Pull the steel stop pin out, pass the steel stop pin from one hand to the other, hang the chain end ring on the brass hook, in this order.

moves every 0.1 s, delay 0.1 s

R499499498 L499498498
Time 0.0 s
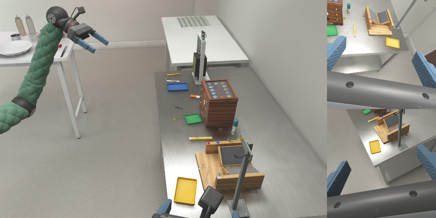C536 R516608321524553581597495475110e454675212 L435613516582549469472486405110e322691519

L500500497
L503502495501500500496
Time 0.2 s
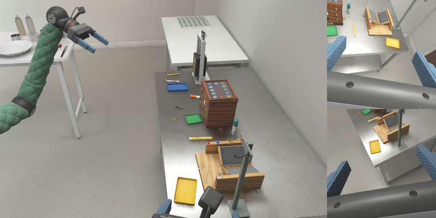C536 R516609321524553581597495475110e454675212 L435613515582549469472486405110e322691519

L508506491501500501500
L514510487501499502495
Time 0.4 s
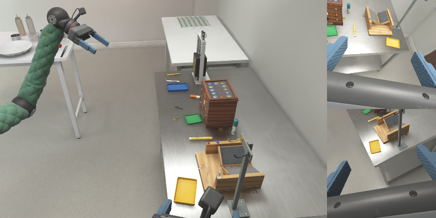C536 R516609321524553581597495475110e454675212 L436614515582549470472487405106e322691519

L521516481501499503500
L528522476502499504494
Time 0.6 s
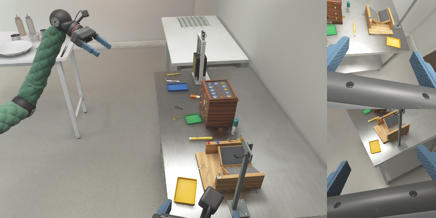C536 R516609321524553581597495475110e454675212 L440617512581551471473487404101e322691520

L532526472502499504500
L536529469502498505495
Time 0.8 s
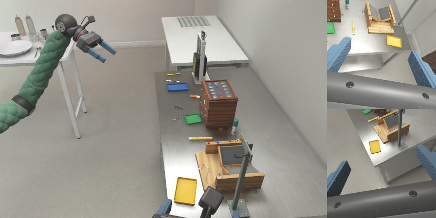C536 R516609321524553581597495475110e454675212 L446622507579554472474488404095e322689520

R498499500 L537530468503498505500
R498500503500500500494 L537530468503498504494e505475507
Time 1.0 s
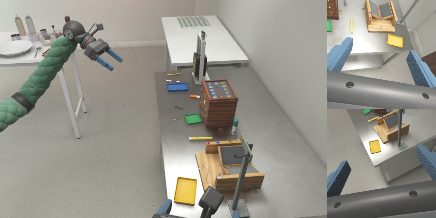C536 R516609321524553581597495475110e454675212 L454629500578557474476488404090e322687521

R498503509500501501500 L536529470502498504500e512477506
R498506515499502501500 L535529470502498504500e520481504
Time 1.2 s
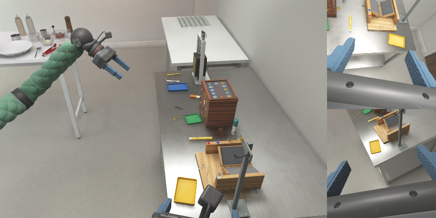C536 R516609322524554581597496475110e454676212 L462635494576560476478489403084e322682522

R498509520499502501492 L534528471502499504494e530493500
R498512526498502502500 L534528471503499504500e543509494
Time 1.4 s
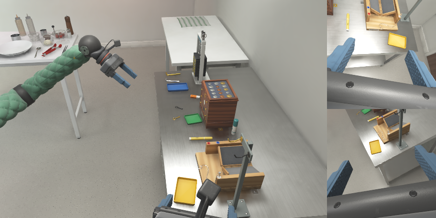C536 R516611326524554580596496473097e455676214 L470642488574563478480490403078e325677523

R498516533498502502491 L536528470503498505495
R497517538498503503500 L537529468502498505500
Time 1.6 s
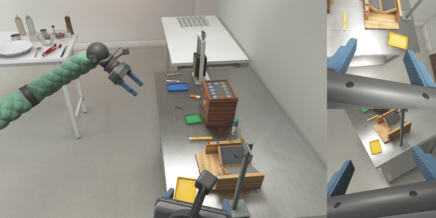C536 R516614332524556579596498472088e456676217 L477648483572566480481491402073e332678523

R497519540498504503492 L538530467502498505494
R497518540498504503500 L537529468503498504500
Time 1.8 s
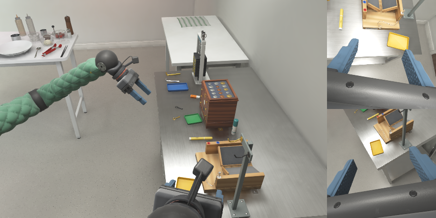C536 R516618341525558578595499470080e458677221 L485655476570569482482492402067e343682520

R496518541497503502491 L537529468503499504494
R496518541497503503500 L537529467503499505500
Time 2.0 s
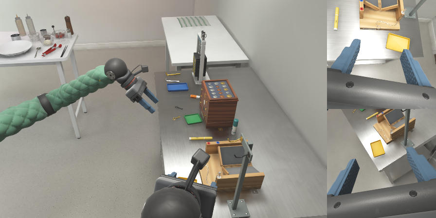C536 R516623350526560576594501467071e460677226 L493661470568572484484494402061e353687517

R496518540498504503491e509505535 L536529469503498505494
R496520541498504503500 L537530468503498505500
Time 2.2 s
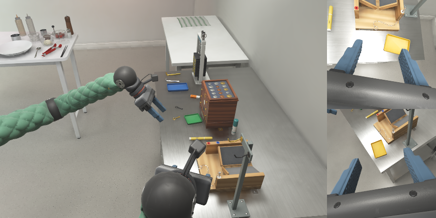C536 R515626358526562574594502465062e462677231 L501668463565575486485495401055e362690512

R497520542497504503492 L538530468502498504495
R497519542497503503500 L538530467502498504500
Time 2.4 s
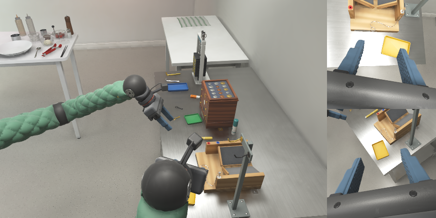C536 R515631367527564572593504462054e463678238 L509674457562577488486496401050e371693507

R497518541498503503491 L537530469503498505495
R497519541498504503500 L537529469503498505500
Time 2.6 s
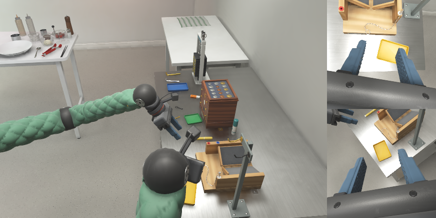C536 R515635376527566570592505460045e465678244 L517681450560580490488497401045e380696502

R497518540498504502492 L538527471502498504496
R496518541497504502500 L538528472502499503500e540513464
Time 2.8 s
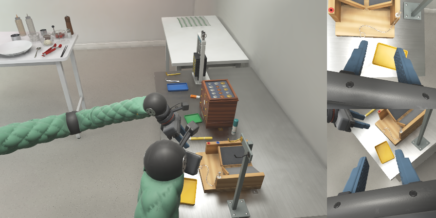C536 R515640385527568568590506458037e466678251 L525688444557582492489498401041e389698496

R496516537498503502494 L537527475502499502500
R497514531498503502500 L535524479501499501500
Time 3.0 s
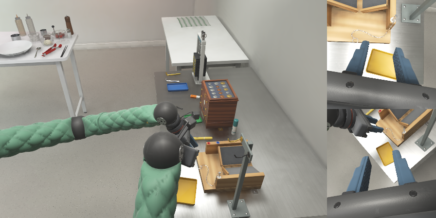C536 R514644394528570566589507455031e467677258 L534694439555583494490500401041e396700489

R497511524499502502500e500505527 L531519483
R498506517499502501500 L524514488500500500500
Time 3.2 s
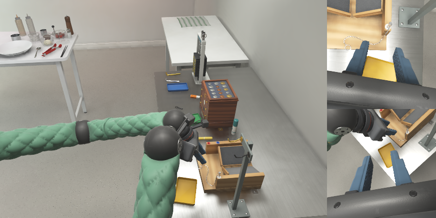C536 R514647400528571564588508453031e467677263 L541699435554584495490500400041e402702483

R498504511 L518510491
R498500505 L511505494
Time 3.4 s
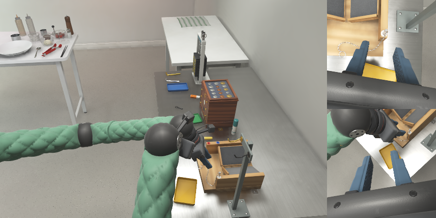C536 R514649404528572564588508452031e467678267 L546702433554584495490500400041e406702479

R498500501500500501497 L506502496
hold
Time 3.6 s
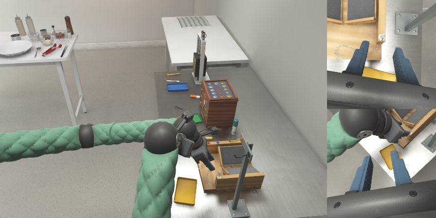C536 R514649405528572564588508452031e468678269 L548704431554584495490500400041e408702477

R499498499500500500500
hold
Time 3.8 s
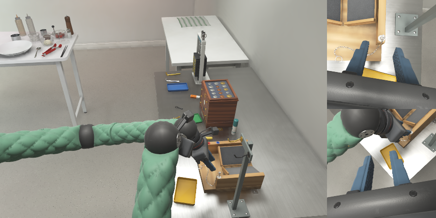C536 R514649405527572564587509452028e468678269 L549704432554584495490500400041e408702477

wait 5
R498498498 L498497498
R498497497 L498496498
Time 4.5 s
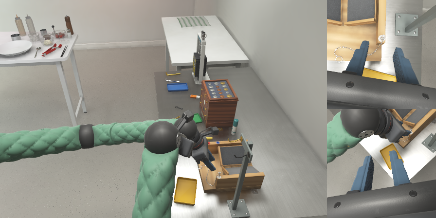C536 R514649405528572563587508452028e468678269 L549704432554584495490500400041e408702477

R498497497
hold
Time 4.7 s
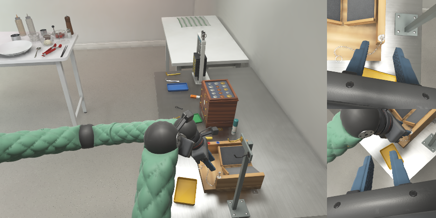C536 R513649405528572563587508452028e468678269 L548704431554584495490500400041e408702477

hold
hold
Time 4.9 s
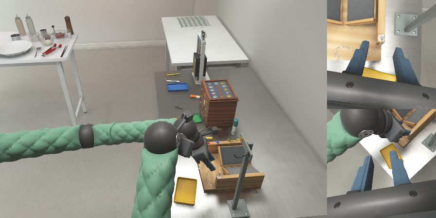C536 R513649404528572563587508452028e468678269 L548703431554584495490500400041e408702477

L501501498500500500483
L503504498
L506510497
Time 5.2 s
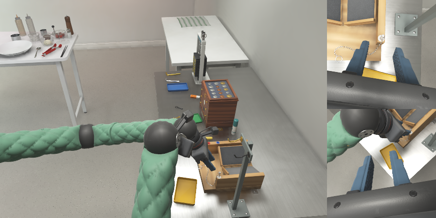C536 R513649404528572563587508452028e468678269 L549704431554584494490500400041e408702477

L509515497
L512519496501500500500
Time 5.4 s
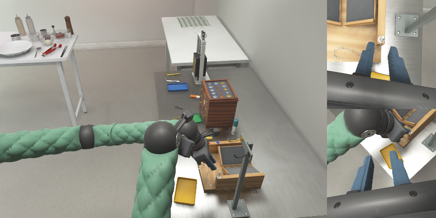C536 R513649404528572563587508452028e468678269 L550706431554584494490500400024e409703476

L513520497
L510517497
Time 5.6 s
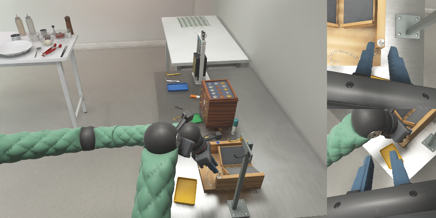C536 R513649404528572563587508452028e468678269 L553710431554584495490500400024e410704474

L507512498
L503505498
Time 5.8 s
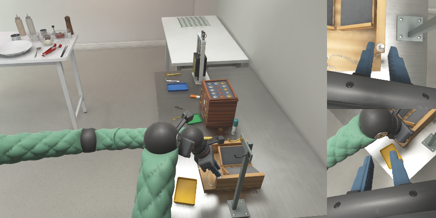C536 R513649404528572563587508452028e468678269 L555715430554584495490500400024e411705472

hold
hold
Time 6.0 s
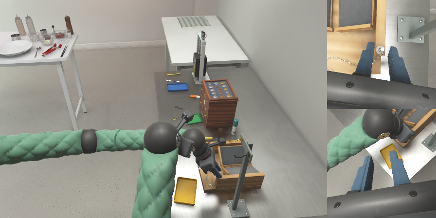C536 R513649404528572563587508452028e468678269 L556716430554584495490500400024e411705472

L499498499500500500476
hold
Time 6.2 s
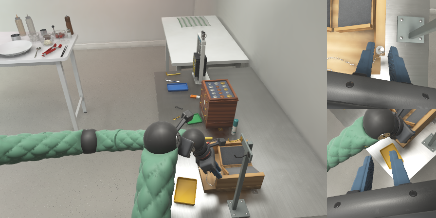C536 R513649404528572563587508452028e468678269 L556716430554584495490500400024e411705472

hold
hold
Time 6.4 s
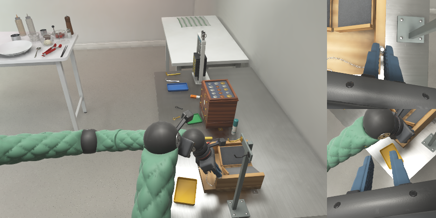C536 R513649404528572563587508452028e468678269 L556716430554584495490500400005e411705472

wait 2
L499497499
L499495499
L499492499
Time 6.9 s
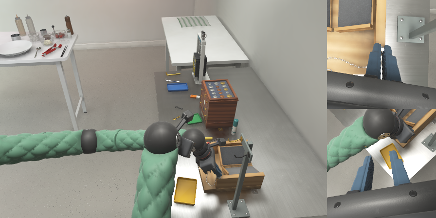C536 R513649404528572563587508452028e468678269 L556716430554584495490500400004e411705472

L499490498
L499487498
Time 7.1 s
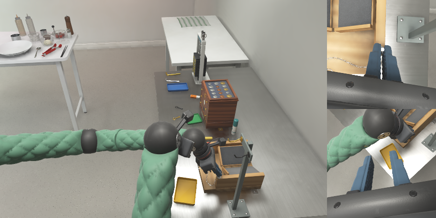C536 R513649404528572563587508452028e468678269 L556716430553584495490500400004e411705472

L499484499
L498482499
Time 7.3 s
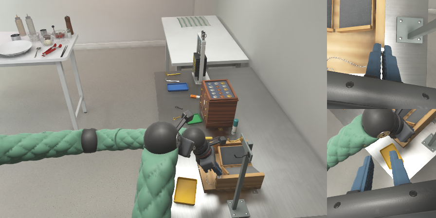C536 R513649404528572563587508452028e468678269 L556714430554584495490501400004e412704472

L495481499499500500500
L490479500498502501500
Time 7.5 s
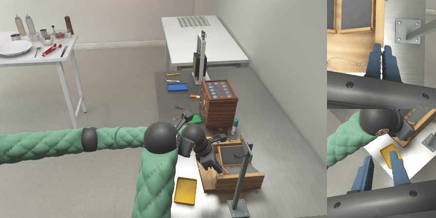C536 R513649404528572563587508452028e468678269 L556710430554584495490500400004e412703472

L485475502497503501500e501496502
L479471503496504501500e498497505
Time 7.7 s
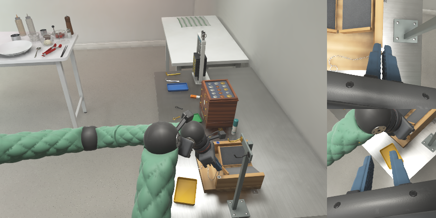C536 R513649404528572564587508452028e468678269 L555706430553584494489499401004e412701473

L474467503495505502500
L470464502494507503500
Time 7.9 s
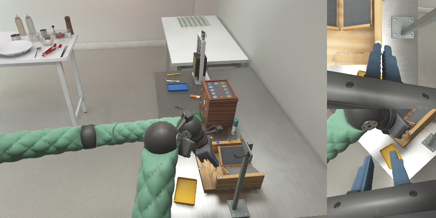C536 R513649404528572563587508452028e468678269 L551701431553584490487496401004e410701476

L469460499492508504500
L471458495491509504500
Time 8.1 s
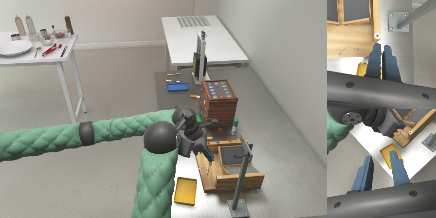C536 R513649404528572563587508452028e468678269 L545694432551585484482492402004e408699479

L473454491490511504500
L475452487489512505500e510489496
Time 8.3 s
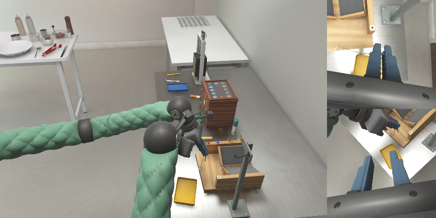C536 R513649404528572563587508452028e468678268 L539686431547585476477486404004e407697481

L477450484489512505500e515489491
L479450481489512505500
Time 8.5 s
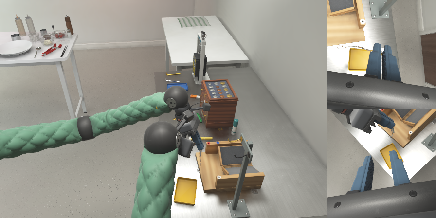C536 R513649404528572563587508452028e468678268 L534676429542584466469478408004e408695482

L480448481488513505500
L481453482489512505500
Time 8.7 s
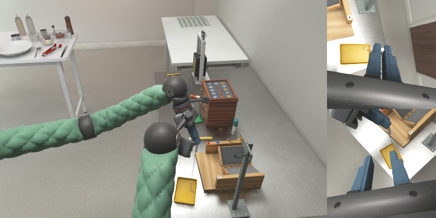C536 R513649404528572563587508452028e468678268 L529666426536582456463470412004e410692481

L483456484490510504500e514482493
L486465487492508503500e509479500
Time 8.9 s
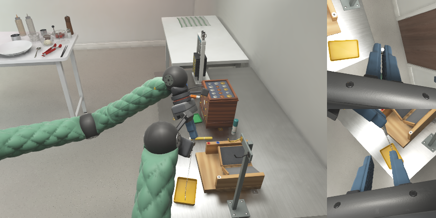C536 R513649404528572563587508452028e468678269 L526656422529580447456461419004e413689479

L488471490493507502500e507483500
L491481493495505502500e507492496
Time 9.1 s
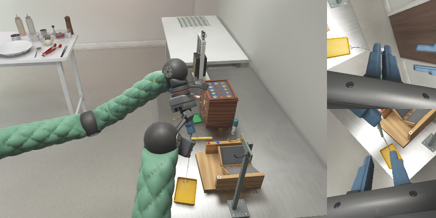C536 R513649404528572564587508452028e468678269 L523649420524577440453456424004e414684480

R499498499 L495488495e507498493
L498494497
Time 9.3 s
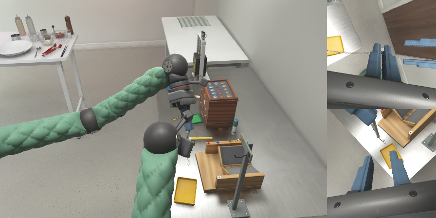C536 R513649404528572563587508452028e468678268 L521645419520575437450452428004e415682480

hold
hold
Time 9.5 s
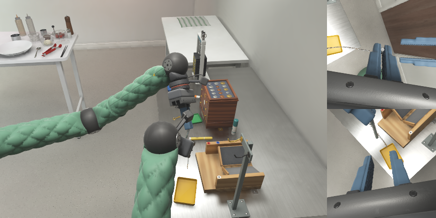C536 R513649404528572563587508452028e468678269 L521644418519574436450451428004e416682480

hold
hold
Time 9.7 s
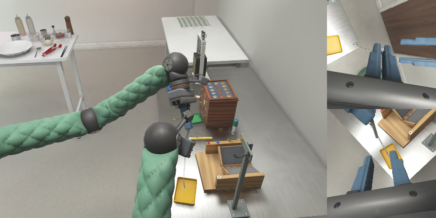C536 R513649404528572563587508452028e468678269 L521644418519574436450451428004e416682480

hold
hold
